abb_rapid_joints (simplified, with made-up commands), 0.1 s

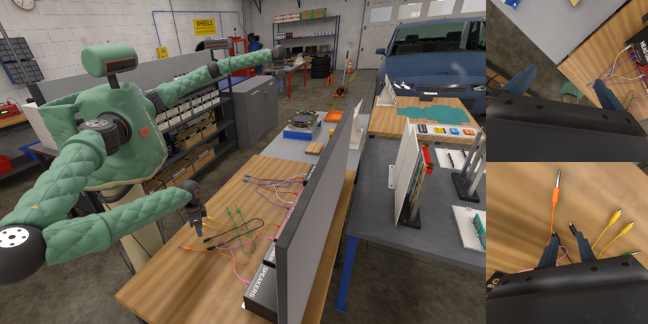R joints 78 79 -107 140 -115 73 49, 441 -351 91, 0 0 -100, -28 96 0, 36. L joints 109 58 -98 85 -81 99 -143, 838 493 469, -1 0 -100, 18 -98 0, 110. Torso joints 809. Base. Camera 755 -1054 814, -12 86 -49, 99 8 -10
T_ROB_R: MoveAbsJ [77.6,79.2,-107.3,140.2,-115.3,73.3,48.9], v10, fine, tool0;
T_ROB_R: g_MoveTo 35.5;
T_ROB_L: MoveAbsJ [109.1,58.0,-97.8,84.8,-80.7,99.1,-143.0], v10, fine, tool0;
T_ROB_L: g_MoveTo 110.0;
Set_torso [808.9];
Set_base [0.0,0.0,0.0];

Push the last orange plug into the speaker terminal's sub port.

T_ROB_R: MoveAbsJ [74.1,85.2,-107.5,143.5,-119.0,71.8,64.1], v400, fine, tool0;
T_ROB_L: MoveAbsJ [109.0,57.9,-97.9,84.6,-80.7,99.1,-143.0], v10, fine, tool0;
